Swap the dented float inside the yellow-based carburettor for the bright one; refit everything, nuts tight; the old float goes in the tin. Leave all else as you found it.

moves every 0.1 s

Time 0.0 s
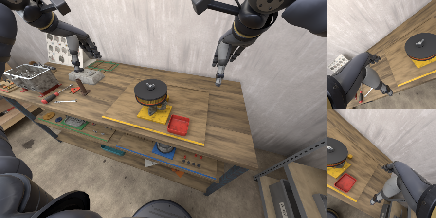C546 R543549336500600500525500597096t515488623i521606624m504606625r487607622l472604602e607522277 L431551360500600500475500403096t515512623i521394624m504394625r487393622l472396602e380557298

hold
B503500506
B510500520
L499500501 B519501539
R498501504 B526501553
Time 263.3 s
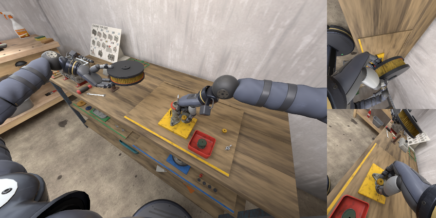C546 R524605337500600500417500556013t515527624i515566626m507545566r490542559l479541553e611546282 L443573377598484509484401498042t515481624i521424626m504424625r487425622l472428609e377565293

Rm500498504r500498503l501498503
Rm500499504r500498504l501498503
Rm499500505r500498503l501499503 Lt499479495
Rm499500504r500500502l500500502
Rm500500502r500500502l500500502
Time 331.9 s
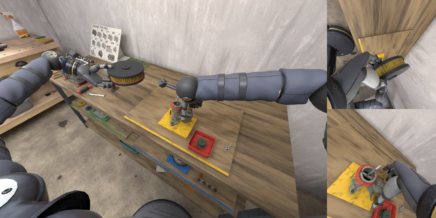C546 R529605349500600499553501585078t510480620i515603625m506543574r490541566l479539559e588537295 L443573377598484509484401498042t515481624i521424625m505424625r488425621l472428610e377565293

R500500514t512512505 Lr500503500
R499501510t507515506
R491501504t502511504
R485499494t497501500
R485498483t496497499
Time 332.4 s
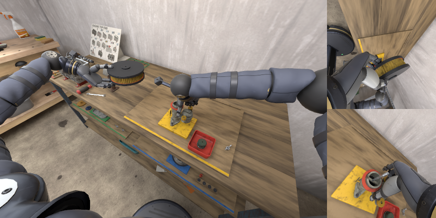C546 R525606352500600500554500584063t519495625i515603625m506543574r490541566l479539559e583538297 L443573377598484509484401498042t515481624i521424625m505424625r487425622l472428610e377565293

R493498479t496495499e499494499
R504499482
R511499487
R511499490
R509500490
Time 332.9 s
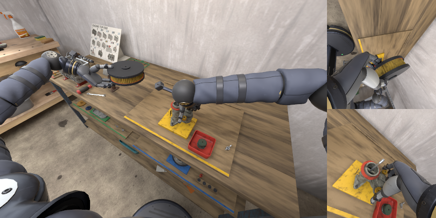C546 R526605344500600500553500585069t516490624i518605624m506543574r490541566l479539559e587536295 L443573377598484509484401498042t515481624i521424625m505424625r487425622l472428610e377565292

R508500487
R506500484i497495501
R503500484i496491503
R503500487i496487505 Lt500478494
R508500492i497485505
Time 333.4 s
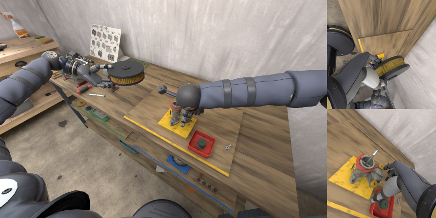C546 R529605338500600500554500584068t515491624i514603624m506543574r490541566l479539559e590536294 L443573377598484509484401498042t515481624i521424625m505424625r487425622l472428610e377565293

R513501503i499488504
R515502516i501500500e508500496
R508501520i502504499 Lr500504499
R497500517i501507498
R489500511
